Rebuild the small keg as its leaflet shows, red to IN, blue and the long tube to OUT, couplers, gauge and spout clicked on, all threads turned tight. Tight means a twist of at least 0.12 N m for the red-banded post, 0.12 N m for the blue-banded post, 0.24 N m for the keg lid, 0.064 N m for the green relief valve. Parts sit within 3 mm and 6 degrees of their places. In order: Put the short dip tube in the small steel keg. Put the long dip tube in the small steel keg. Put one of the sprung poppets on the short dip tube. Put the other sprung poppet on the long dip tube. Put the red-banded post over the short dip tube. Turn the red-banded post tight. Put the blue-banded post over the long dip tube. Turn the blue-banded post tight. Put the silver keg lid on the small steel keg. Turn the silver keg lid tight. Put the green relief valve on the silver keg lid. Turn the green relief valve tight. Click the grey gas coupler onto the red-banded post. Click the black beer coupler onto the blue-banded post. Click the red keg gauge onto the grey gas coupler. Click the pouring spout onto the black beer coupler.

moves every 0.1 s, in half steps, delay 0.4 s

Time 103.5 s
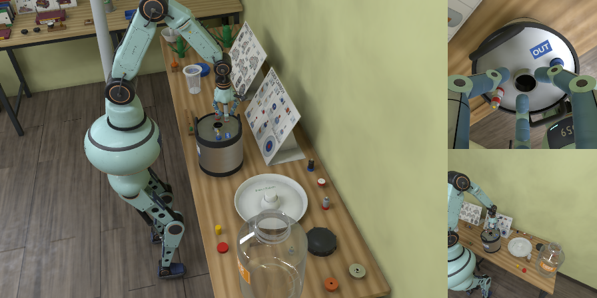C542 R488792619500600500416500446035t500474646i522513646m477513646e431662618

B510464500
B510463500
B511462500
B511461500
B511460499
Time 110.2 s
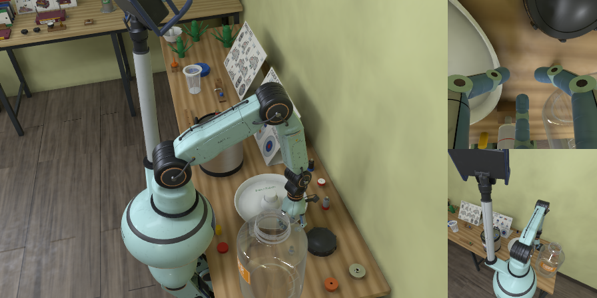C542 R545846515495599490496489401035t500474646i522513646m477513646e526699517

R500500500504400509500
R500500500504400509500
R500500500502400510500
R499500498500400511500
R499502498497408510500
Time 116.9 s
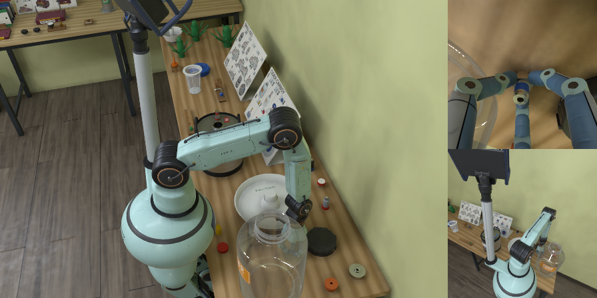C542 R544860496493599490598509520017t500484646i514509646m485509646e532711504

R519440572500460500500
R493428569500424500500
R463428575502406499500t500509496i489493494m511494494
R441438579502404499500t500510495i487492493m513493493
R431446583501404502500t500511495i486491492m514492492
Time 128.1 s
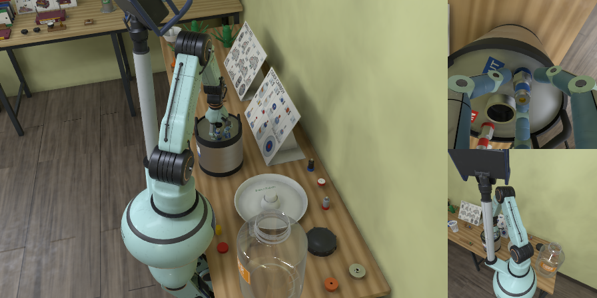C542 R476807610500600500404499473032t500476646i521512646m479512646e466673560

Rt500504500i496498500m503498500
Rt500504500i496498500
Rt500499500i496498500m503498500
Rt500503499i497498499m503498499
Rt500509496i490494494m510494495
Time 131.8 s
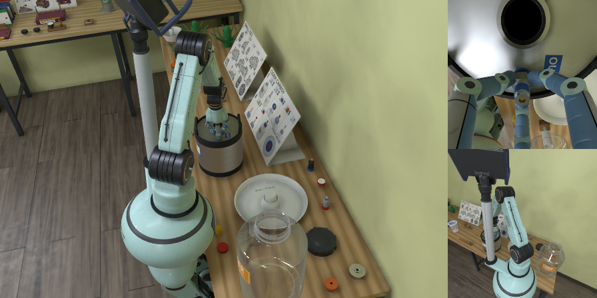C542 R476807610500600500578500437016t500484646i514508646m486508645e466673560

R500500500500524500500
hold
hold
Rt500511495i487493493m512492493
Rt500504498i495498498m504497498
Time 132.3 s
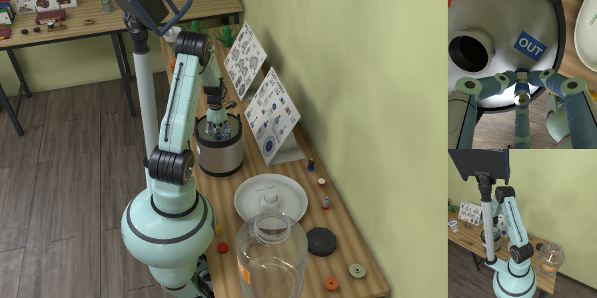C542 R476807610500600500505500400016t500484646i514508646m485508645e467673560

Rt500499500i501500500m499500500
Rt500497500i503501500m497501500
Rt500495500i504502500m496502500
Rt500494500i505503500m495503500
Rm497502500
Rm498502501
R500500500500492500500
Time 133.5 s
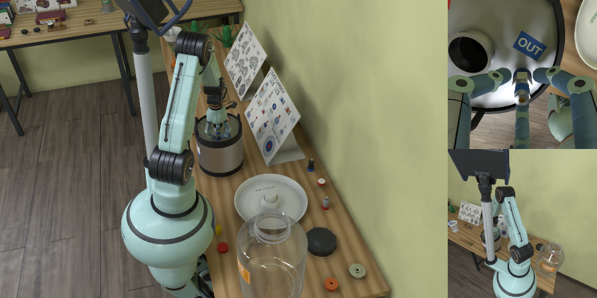C542 R476807610500600500529500404032t500476646i520512646m479512647e466673560

R500500500500386500500
R502500499500384500500
R500498500500382500500
R500498500499386498500
R500500500501386497500
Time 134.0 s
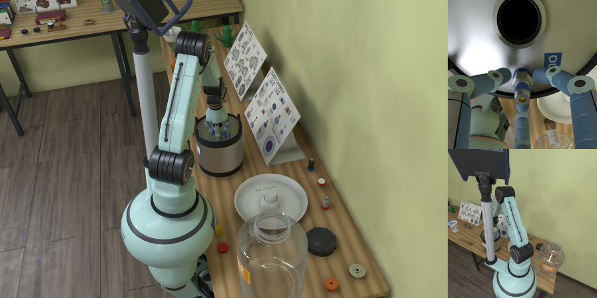C542 R476807610500600500595500470032t500476646i520512646m479512647e466673560

R500502500500382500500
R500500500500386500500
R500500500500384500500
R500500500500384500500
R500500500499384498500
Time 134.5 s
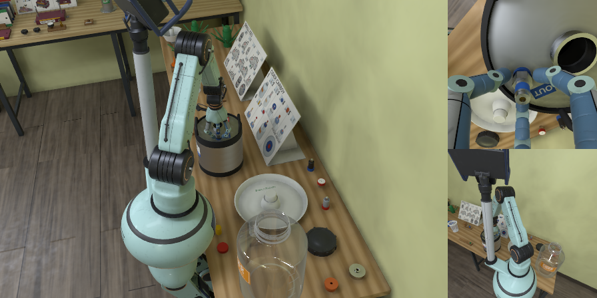C542 R476807610500600500570500571032t500476646i520512646m479512647e466673560

R500500500499386498500
R500500500500386500500
R500500500500384500500
R500500500499386498500
R500500500499386498500
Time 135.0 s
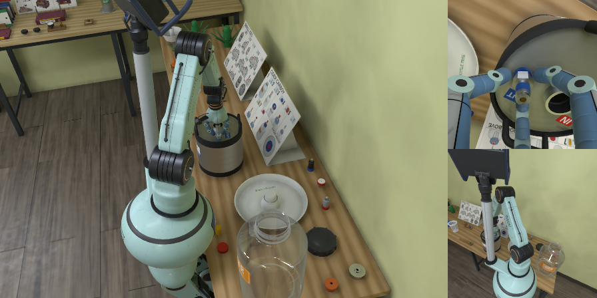C542 R476807610500600500470500595032t500476646i520512646m479512647e466673560

R500500500500384500500
R500500500500384500500
R500500500500384500500
R500500500500394500500t500504500i496498500m504497500
R500500500502432499500
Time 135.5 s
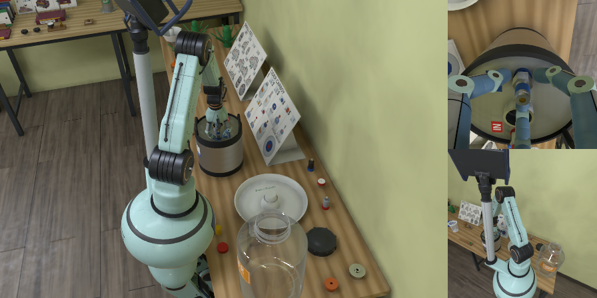C542 R476807610500600500401500517032t500476646i520512646m479512647e466673560

Rt500504500m504497500
Rt500504500i496498500m505497500
Rt500504500i496498500m505498500
Rt500504500m505498500
Rt500501500i499500500m502499499
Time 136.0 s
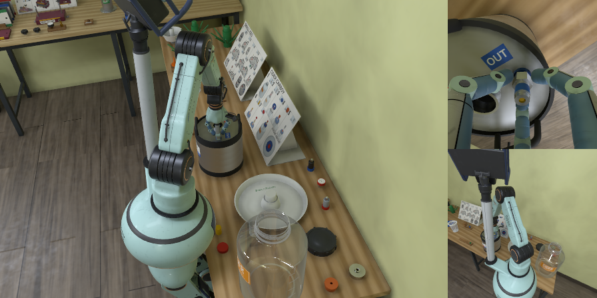C542 R476807610500600500416500446023t500480646i517510646m483509647e467673560

Rt500505497i492496496m509495495
Rt500511494i485492491m516491490
Rt500515492i481489488m520488487
Rt500514493i482490489m519489488
Rt500511495i485492492m516491491
Rt500509496i488493494m513492493
hold
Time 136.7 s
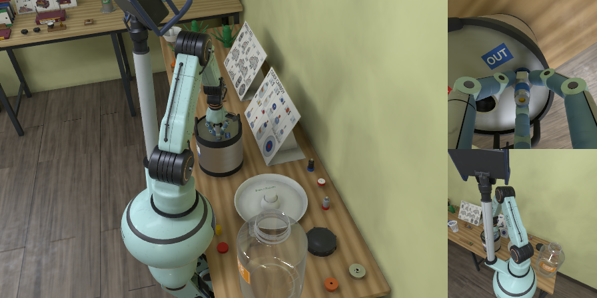C542 R476807610500600500416500446016t500484646i514508646m486508646e466673560

hold
Rt500509496
hold
R502498499
hold
Rt500510496i487493493m514491492
Rt500511495i485492492m516490491
Rt500513494i483491490m518489489
R502498499500508500500t500513493i483490489m519489488
R500498500500548500500
R500498500498592501500
R502498499498610501500
R502498499500616500500
R499498498500616500500
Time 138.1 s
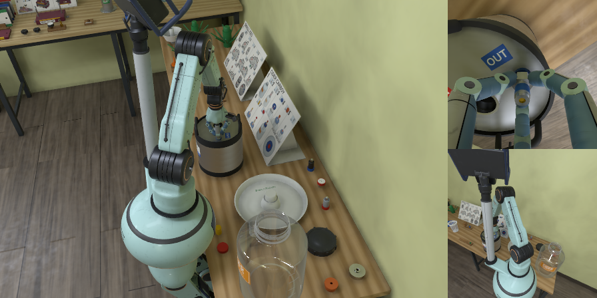C542 R476807610500600500408500460016t500484646i514508646m486508646e466673560

R500498500500616500500
R502498499500616500500
R502498499501614502500
R502498499501616502500
R502498499500616500500
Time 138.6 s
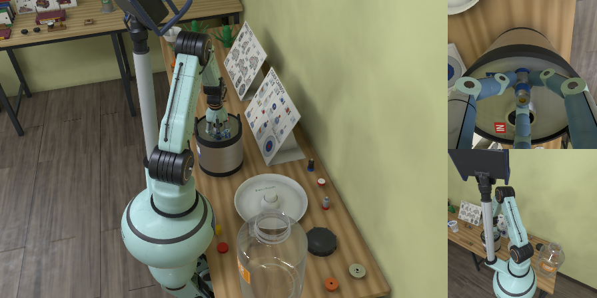C542 R476808610500600500421500561016t500484645i514508646m486509646e466673560

R500498500500616500500t500512494i481490489m517487489
R500498500501614502500
R502498499501616502500
R502498499500616500500
R501498497500616500500
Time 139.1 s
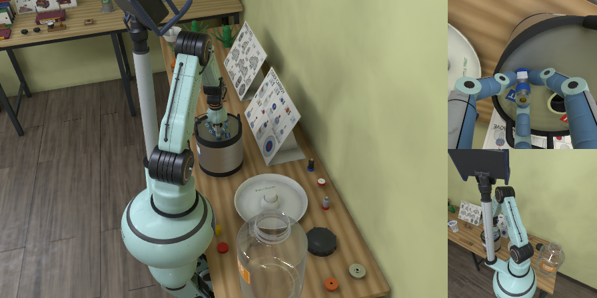C542 R476808610500600500528500596016t500484646i514508646m486508646e466673560

R499498498500614500500
R500498500500614500500
R502498499501616502500
R501498497501616502500
R499498498500616500500t500514493i482492489m517489489
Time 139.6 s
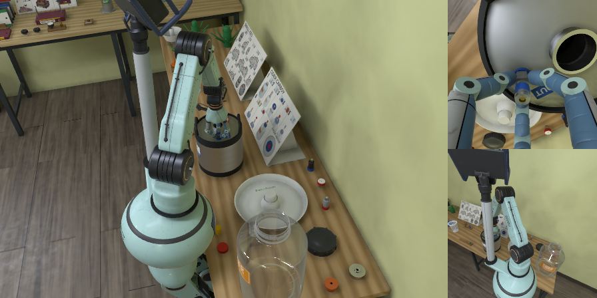C542 R476808610500600500596500530016t500484646i514508646m486508646e466673560

R500498500500614500500
R500498500500614500500
R500498500500616500500
R500498500500606500500
R500498500500568500500
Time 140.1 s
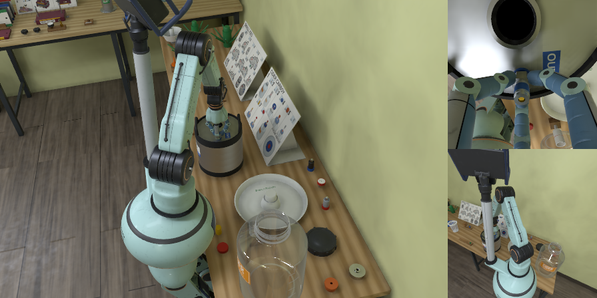C542 R476808610500600500571500429016t500483646i514507646m486507646e467674560

R500498500500524500500
Rt500512495i485493492m515491492
Rt500509496i488495494m512492494
Rt500507497i491496495m509494495
Rt500502499i497498498m504498498
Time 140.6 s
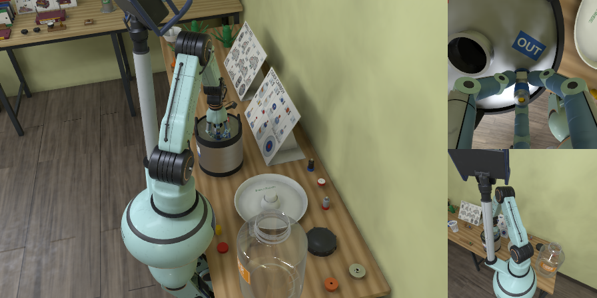C542 R476808610500600500504500400016t500483646i514508646m486507646e467674560

Rt500499500i501500500m499500500
Rt500497500i502501500m498501500
Rt500495500i504502500m496502500
Rm497502499
Rt500498500i503502500m496502500
Rt500499500i502502500
R502500499500492500500t500499500i502501500m498502500
R502500499500456500500
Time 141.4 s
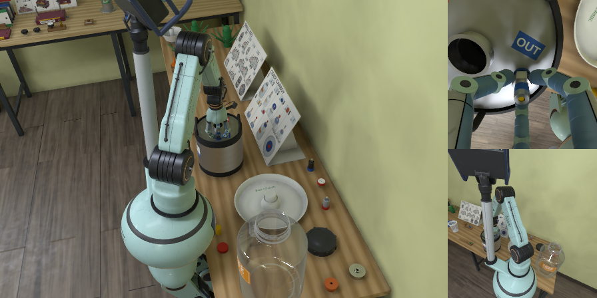C542 R476807610500600500504500400025t500478646i518510646m482510647e466673560

R500500500500418500500
R500500500500400500500
R500500500500394500500
R500500500500398500500
R500500500500398500500
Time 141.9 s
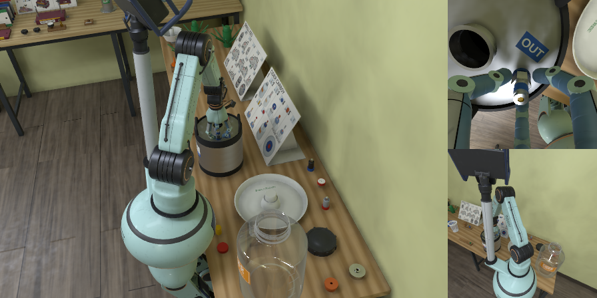C542 R476807610500600500535500406031t500477646i520511646m479512646e467673560

R500500500502396499500
R500500500502394499500t500499500
R500500500499394498500
R500500500499396498500
R500500500500398500500
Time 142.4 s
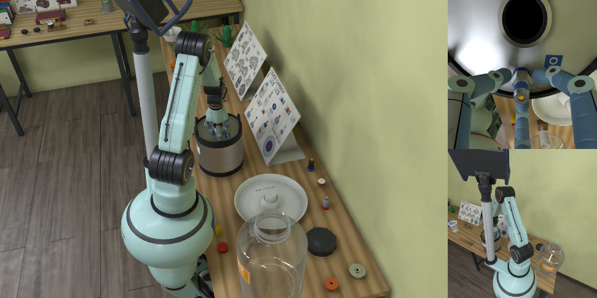C542 R476807610500600500599500487031t500477646i520511646m479512646e467673560

R500500500500396500500
R500500500500396500500
R500500500500394500500
R500500500499396498500
R500500500499404498500
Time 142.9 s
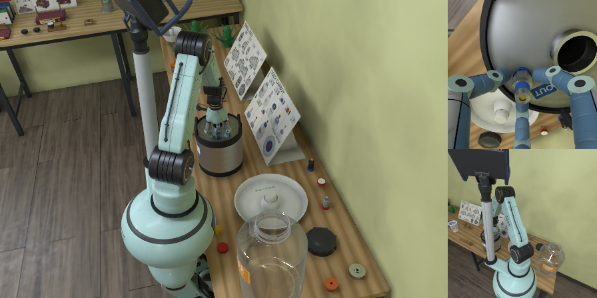C542 R476807610500600500573500568031t500476646i520511646m479512646e466673560

R500500500500440500500
R500500500500480500500
hold
Rt500504500i497498500m504498500
hold
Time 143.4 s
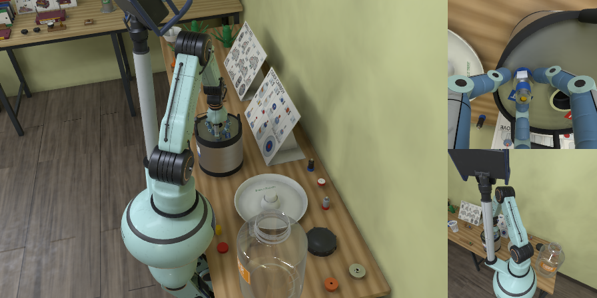C542 R476807610500600500497500600031t500476646i520511646m479512646e467673560

Rt500504500
Rt500504500i496498500m504498500
Rt500504500m504498500
Rt500504500i496498500m504498500
Rt500504500i501501500m504497500
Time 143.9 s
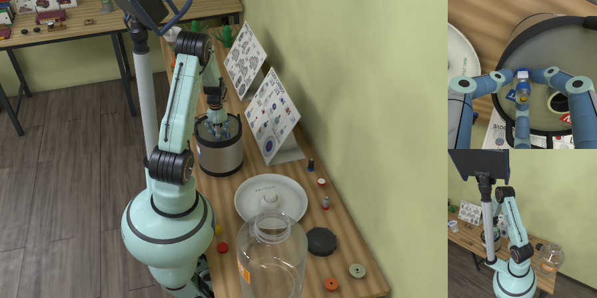C542 R476807610500600500496500600025t500480646i518510646m482510646e466673560

Rt500504498i494497497m506496497
Rt500513493i481490489m518489489
Rt500517490i476486485m523487484
hold
Ri478488486
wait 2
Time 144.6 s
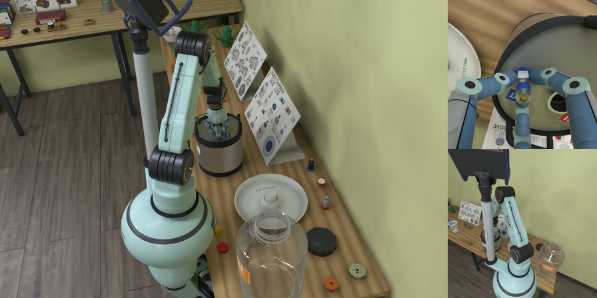C542 R476808610500600500496500600016t500485645i515508646m486508646e466673560

R500500500500546500500
R500500500500594500500
R500500500501614502500t500517491i477487485m523487484
R500500500501614502500t500520489i474486482m526485481
R500500500500616500500t500522487i471484479m528484478
R500500500500614500500t500523486i470484477m529483477
R500498500501614502500
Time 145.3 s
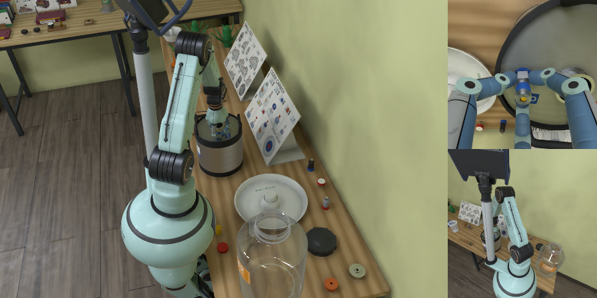C542 R476808610500600500559500581016t500485646i515508646m487508646e466673560

R502498499501614502500
R502498499500614500500
R502498499500612500500
R502498499500602500500
R502498499500590500500
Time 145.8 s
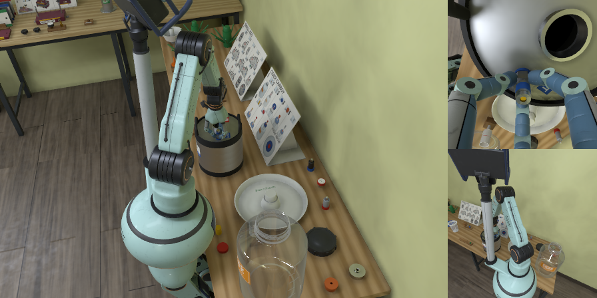C542 R476808610500600500600500497015t500485645i515507645m487508646e467673560

R502498499500576500500
R502498499500566500500
R504498500500554500500i468487478m527481478
R504498500500546500500
R504498500500536500500i467489478m525479479
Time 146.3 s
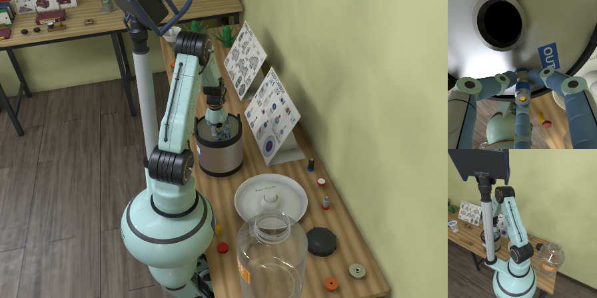C542 R476808610500600500560500420015t500484646i516506645m488509645e466674560

R504498500500526500500
R504498500500516500500i466490478m524479479
hold
Rt501523486i465492478m522477479
hold
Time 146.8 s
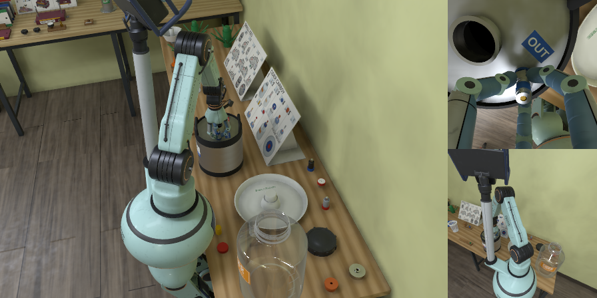C542 R476808610500600500525500403016t500485646i517504645m490510645e466674560

Rt501518490i472491484m520484485
Rt500506497i490498496m506493496
Rt500499500i501500500m499500500
Rt500497500i502502500m497501500
Rt500496500i504503500m496502500
Rt500493500i505507500m492502500
R502500499t500493500i503506501m490501500
Rt500496501i501505501m493500501
Rt500499500
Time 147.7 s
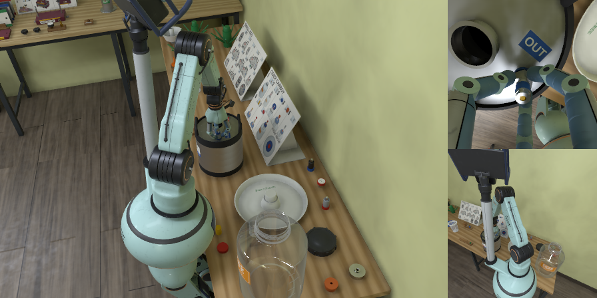C542 R476808610500600500522500402023t500480646i520505646m487513646e466674560

R500494500
R500482500i499501500m500499500
R499462498
R499446498
R500456500
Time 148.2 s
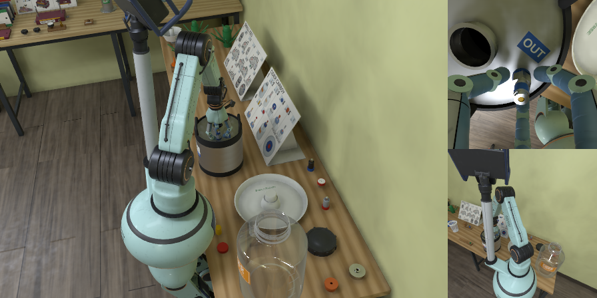C542 R476807610500600500522500402035t500475646i522512647m478513647e466673560

R500474500
R500488500
hold
hold
hold
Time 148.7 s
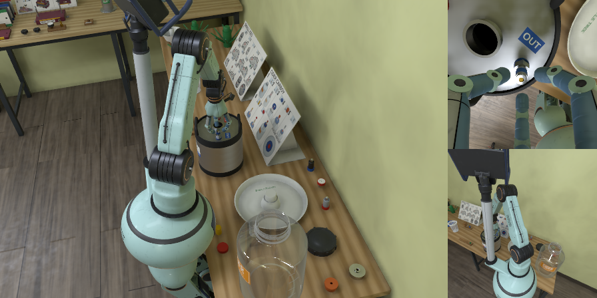C542 R476797610500600500522500402034t500475646i522513647m478513647e465668554

hold
R517486483500494500500t500494501i506503500m495503500
R537476462500488500500t500482501i516509500m484509500
R554484440500476500500t500481500i517510500m484510500
R566502427500464500500
R577518416500452500500
